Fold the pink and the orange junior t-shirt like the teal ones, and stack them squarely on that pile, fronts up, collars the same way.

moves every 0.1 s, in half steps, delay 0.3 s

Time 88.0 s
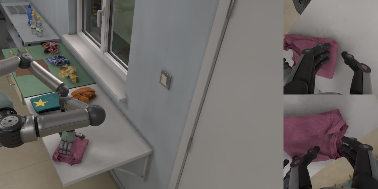C534 R424811545494599491486490402059t500460645i523537647m500538647r477538647e465706499 L414817579505597477514522597032t500539645i523490647m500490647r477490647e348707613

hold
L496502499
hold
hold
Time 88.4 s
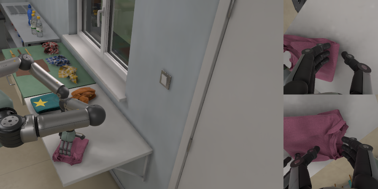C534 R424811545494599491486490402059t500460645i523537647m500538647r477538647e465706499 L414819578505597477514522597032t500539645i523490647m500490646r477490647e349709613

L499500497
L499502497
hold
hold
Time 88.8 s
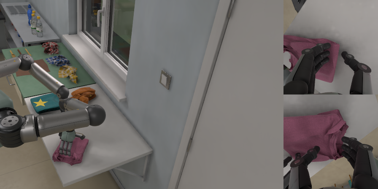C534 R424811545494599491486490402059t500460645i523537647m500538647r477538647e465706499 L414819578505597477514522597032t500539645i523490647m500490646r477490647e348709613

L498502499
hold
hold
R498502499
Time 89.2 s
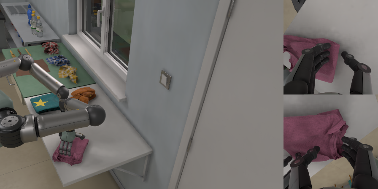C534 R424811545494599491486490402059t500460645i523537647m500538647r477538647e465706499 L414820578505597478514522597031t500539645i523490647m500490646r477490647e349710613

R498506499 L499502497
R498512499499500497500
R499516497
R500520496
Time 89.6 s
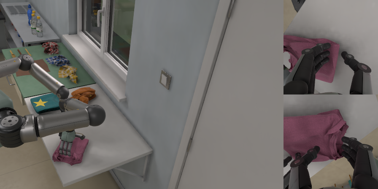C534 R424812545494599491486490402059t500460645i523537647m500538647r477538647e465706499 L414820578505597478514521597031t500539645i523490647m500490646r477490647e349710613

R499520491
R497514484
R494504476
R493500474
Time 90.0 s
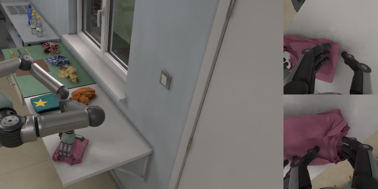C534 R424816544496599490486489402059t500460645i523537647m500538647r477538647e465708500 L414820578505597478514521597031t500539645i523490647m500490646r477490647e349710612

R493500472
R493500472
R493500472
R493500472
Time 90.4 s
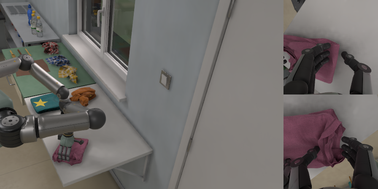C534 R423817540496599490486490402059t500460645i523537647m500538647r477538647e466709498 L414820578505597478514521597031t500539645i523490647m500490646r477490647e349710612

R493500472
R493500472t500502500
R493500472
R493500472t500503500
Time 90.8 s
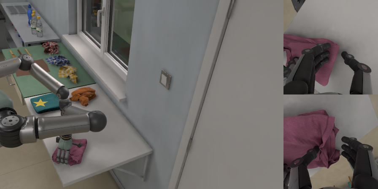C534 R422817534495599490486490402061t500459645i523537647m500538647r477538647e467710494 L414820578505597478514521597032t500539645i523490647m500490647r477490647e349710612

R493500472
R493500472
R493500474
R494500476
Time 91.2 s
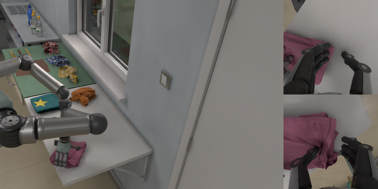C534 R421818528495599490486490402060t500459645i523537647m500538647r477538647e469711490 L414820578505597478514521597032t500539645i523490647m500490647r477489647e349710612

R494500481t500500499
R497500486
R497500490
R498500495
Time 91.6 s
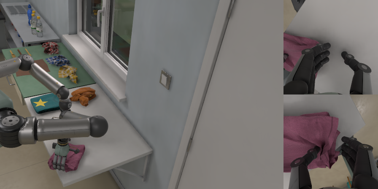C534 R420818523496599490486490402059t500461645i523537647m500538647r477538647e470711487 L414820578505597478514521597031t500539645i523490647m500490647r477490647e349710612

Rt500500501
hold
hold
hold
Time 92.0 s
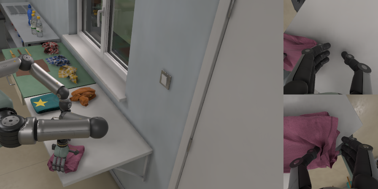C534 R419818521495599490486490402059t500461644i523537647m500538647r477538647e470712485 L414820578505597478514521597031t500539645i523490647m500490647r477490647e349710612

R497492501500498500500e497490508 L496498499
R497484501 L494490500
R497474503 L494480500
R498466506502500501500 L492470497
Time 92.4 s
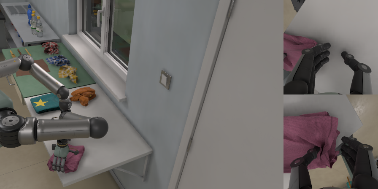C534 R419818521495599490486489402059t500460645i523537647m500538647r477538647e470712485 L414820578505597478514521597031t500539645i523490647m500490647r477490647e349710612

R504460512504500500500 L489464494502498501500
R512460519504500500500 L488462491
R523464525504500501500 L490464486502500501500
R529470530 L489470483504500500500
